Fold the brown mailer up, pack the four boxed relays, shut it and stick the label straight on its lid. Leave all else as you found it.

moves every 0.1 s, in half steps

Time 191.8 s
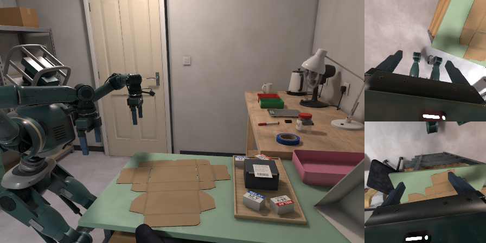C518 R409599472500600500507500600110e347539430 L439600561500600500494500400110e400556624

hold
R500498500 L500498500
R500490500e500490500 L500490500e500490500
R500478500e500478500 L500478500e500478500
R500468500e500466500 L500468500e500468500
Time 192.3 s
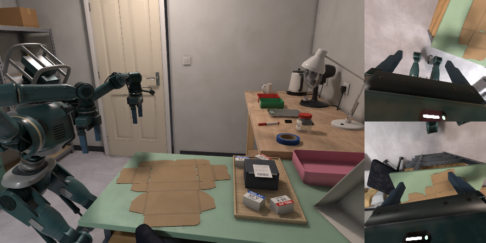C518 R409597472500600500507500600110e347537430 L439598561500600500494500400110e400554624

R500460500e500460500 L500460500e500460500
R500452500e500456500 L500454500e500456500
R500446500e498454501 L500446500e499452498
R500452500e498456501 L500450500e499454498
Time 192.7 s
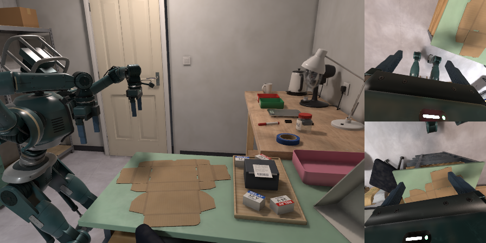C518 R409586472500600500507500600110e347528430 L439588561500600500494500400110e400544624

R500458500e500458500 L500456500e500458500
R500460500e500458500 L500460500e500460500
R500458500e500458500 L500458500e500458500
R500456500e500458500 L500458500e500458500
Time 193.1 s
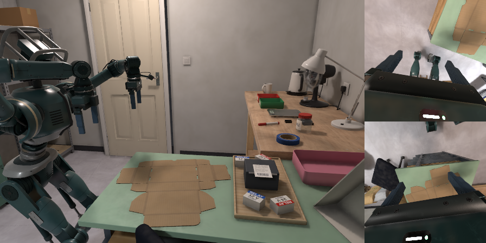C518 R409577472500600500507500600110e347519430 L439578561500600500494500400110e400535624

R500460500e500458500 L500460500e500458500
R500460500e500458500 L500460500e500458500
R500460500e500458500 L500460500e500458500
R500458500e500458500 L500458500e500458500
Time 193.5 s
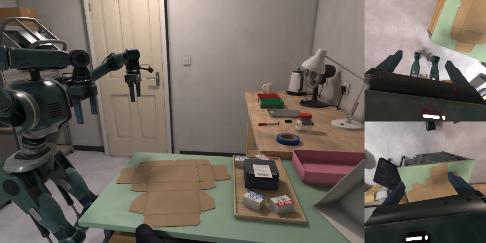C518 R409568472500600500507500600110e347509430 L439569561500600500494500400110e400526624

R500458500e500458500 L500458500e500458500
R500458500e500458500 L500458500e500458500
R500458500e500458500 L500458500e500460500
R500460500e500460500 L500460500e500460500
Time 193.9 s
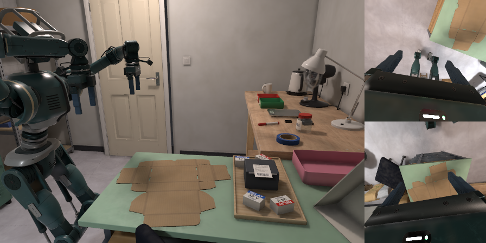C518 R409559472500600500507500600110e347500430 L439560561500600500494500400110e400517624

R500460500e500460500 L500460500e500460500
R500460500e500460500 L500460500e500460500
R500460500e500460500 L500460500e500460500
R500462500e502460499 L500462500e500460500
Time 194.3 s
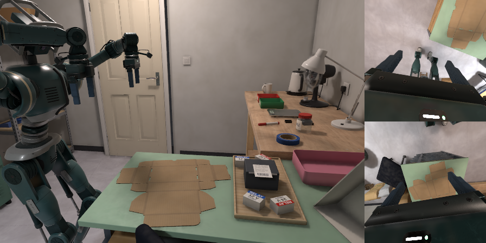C518 R409550472500600500507500600110e347492430 L439551561500600500494500400110e400508624

R500464500e502460499 L500464500e501460502
R500470500e501460497 L500470500e501462502
R500480500e502470499 L500480500e501472502
R500490500e502486499 L500490500
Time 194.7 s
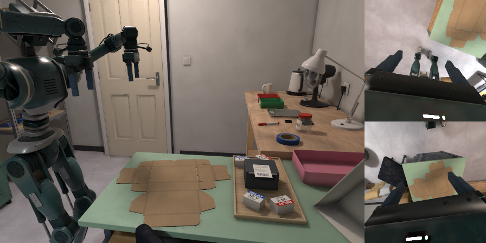C518 R409544472500600500507499600110e347484430 L439545561500600500494500400110e400501624

hold
hold
hold
B500501499
L500498500 B500502498
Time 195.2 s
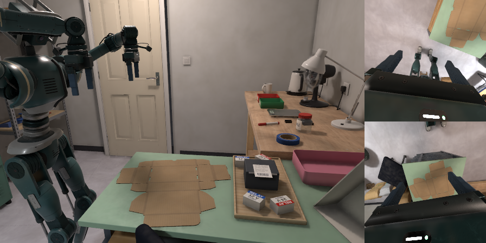C518 R409543472500600501507499600110e347483430 L439545561500600500494500400110e400500624

B501504496
B501506494
B501507492
B501509491
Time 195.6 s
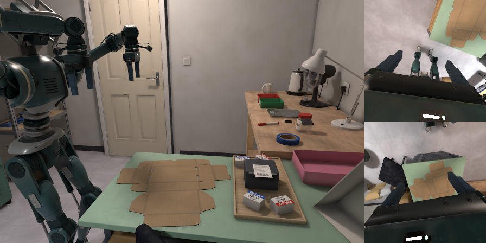C518 R409543473500600500508500600110e346483432 L439545562500600500493500400110e402500625

B502510490
B502512488
B502513486
B502515484
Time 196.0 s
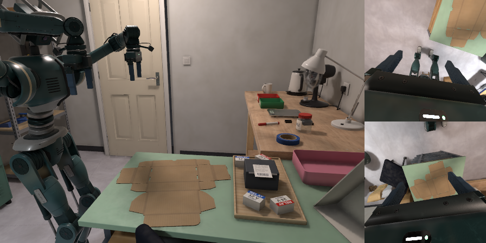C518 R407543474500600501512500599110e343483436 L441545562500600500489500401110e406500627

B503516483
B503518482
B503519480
B504520478
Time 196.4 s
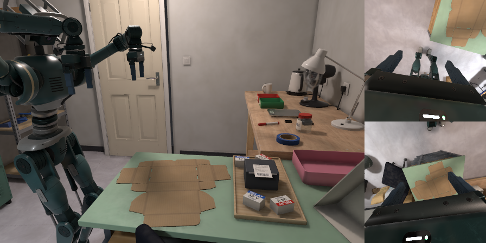C518 R405543477500600501517499598110e339483442 L444545563500600500484500401110e412500630

B504522477
B504523476
B504525475
B505526473
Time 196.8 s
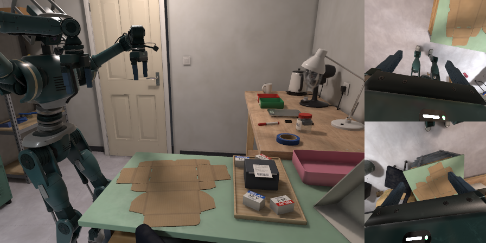C518 R403543481500600501524499597110e334483451 L448544564500600500476500403110e421500633

B505527472
B505528471
B505529470
B505530468
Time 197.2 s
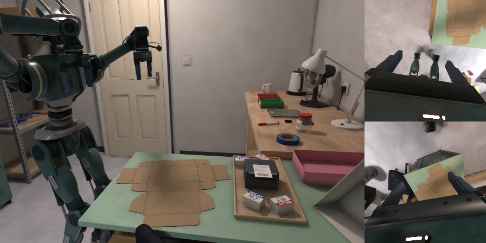C518 R400543486500600501533499594110e329483462 L452544564500600500468500405110e431500635

B506531467
B506532466
B506534465
B506535464
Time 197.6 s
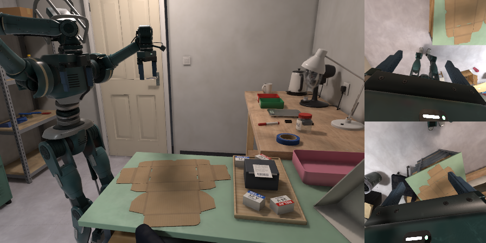C518 R398543491500600501542499591110e324483475 L457544564500600500459500409110e444500637

B507535463
B507535463
B507536462
B507538461
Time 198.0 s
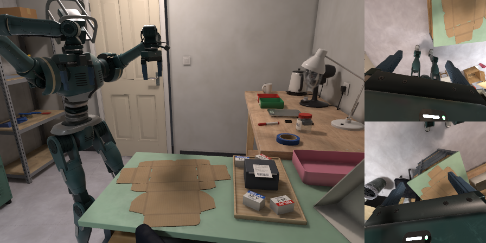C518 R396543498500600501552499585110e321483490 L463544564500600500449500414110e458500637

B507538460
B507539459
B507539459
B508540459
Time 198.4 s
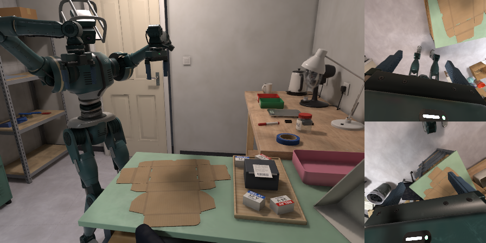C518 R394543506500600500562499578110e319483507 L469544563500600500438500421110e473500636

B508540458
B508540457
B508541457
B508541458
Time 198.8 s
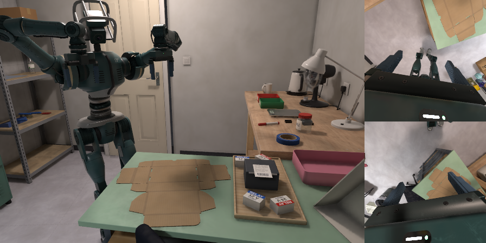C518 R394543514500600500572499570110e320483524 L475544560500600500429500430110e489500633

B507541457
B508541457
B508541457
B508541457
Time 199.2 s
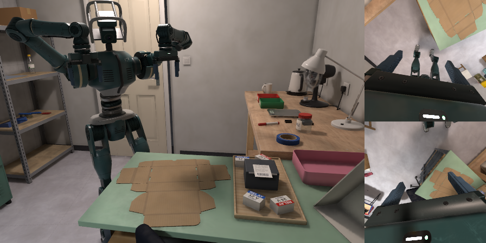C518 R394543522501600500580499560110e322483541 L481544558500600500420500439110e504500628

B508541456
B508542456
B508541457
B508541458
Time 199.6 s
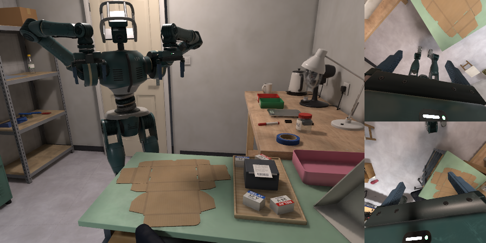C518 R396543530500600500587499549110e327483559 L487544554500600500413500450110e519500620

B507540458
B507540458
B508540458
B508539459
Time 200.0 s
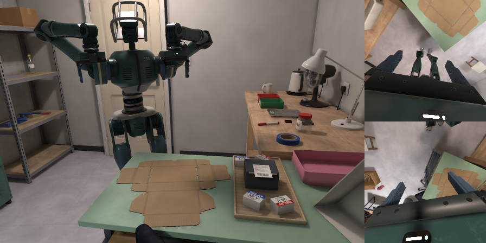C518 R399543537501600500593499537110e334483575 L492544550500600500408500462110e532500612

B507539460
B507538460
B507537461
B507537461
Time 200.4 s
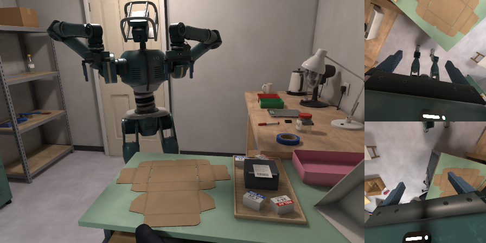C518 R402543544501600500597499526110e342483589 L496544545500600500404500473110e543500602

B507536462
B507535463
B506534465
B506534465
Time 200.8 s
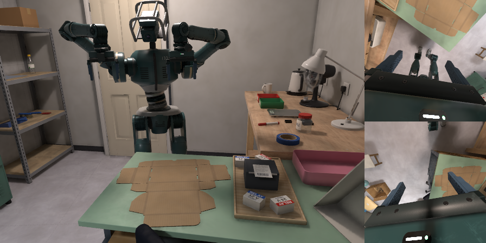C518 R406543549501600500599499515110e351483601 L499544540500600500401500484110e553500591

B506533466
B506531467
B505530468
B505529469
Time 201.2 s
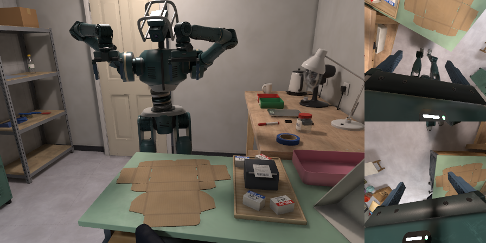C518 R410543554501600500600499505110e361483611 L502544535500600500400500494110e560500581

B505528471
B505527472
B504526473
B504525474
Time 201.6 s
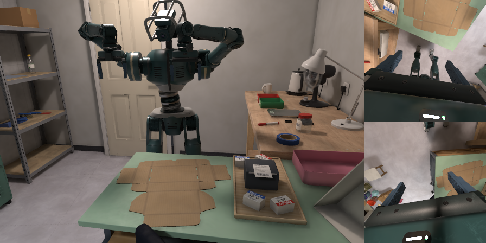C518 R414543558500600500600500497110e370483619 L504544531500600500400500503110e565500572

B504524476
B504522477
B504520478
B503519480
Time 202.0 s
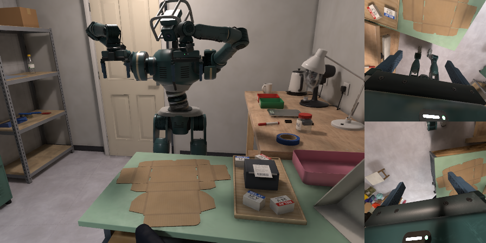C518 R417543561500600500599500490110e377483625 L505544528500600500400500510110e569500564

B503518482
B503517483
B503515484
B502513486
